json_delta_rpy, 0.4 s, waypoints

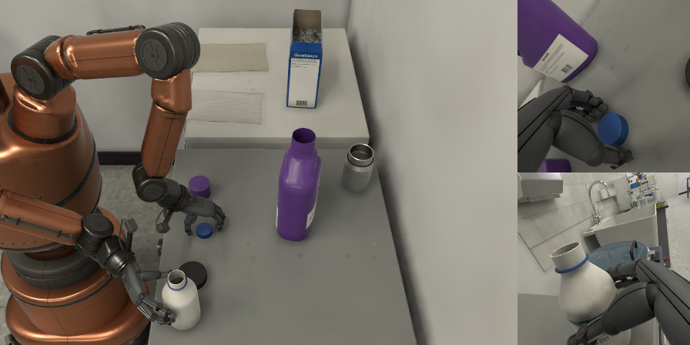R 421 457 86, 2 93 -37, 100 -2 -1, 81, tips 13 -10 103, 18 89 104, 3 90 105, -11 90 102. L 202 500 16, 1 -1 -100, 22 -97 1, 57, tips 13 -5 104, 18 -74 105, 4 -75 105, -10 -75 102. Camera 953 620 1033, -68 1 -73, 1 100 1

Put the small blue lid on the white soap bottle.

{"right": {"position": {"x": 0.6, "y": 13.6, "z": -2.9}, "rotation": {"roll": -0.1, "pitch": 0.0, "yaw": -0.1}, "thumb": {"thumb_x": 0.0, "thumb_y": 0.1, "thumb_z": 0.0}}, "left": {"position": {"x": 0.3, "y": 0.5, "z": -2.7}, "rotation": {"roll": 0.0, "pitch": 0.0, "yaw": -0.1}, "grip": 0.72, "thumb": {"thumb_x": 0.0, "thumb_y": 1.1, "thumb_z": 0.0}, "index": {"index_x": 0.0, "index_y": -0.7, "index_z": 0.0}, "middle": {"middle_x": 0.0, "middle_y": 0.3, "middle_z": 0.0}, "ring": {"ring_x": 0.0, "ring_y": 0.2, "ring_z": 0.0}}}
